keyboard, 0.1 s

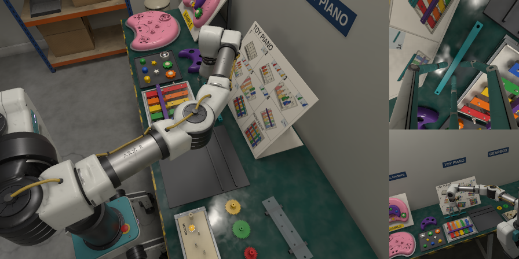R 29 798 724, 0 100 0, -97 0 -26, 38, tips 0 -25 199, 22 13 199, -22 12 200. Base. Camera 812, -4 82 58, 100 5 0

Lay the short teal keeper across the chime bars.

> x1 thumb 0 2 0 index -1 0 0 middle 2 -1 0
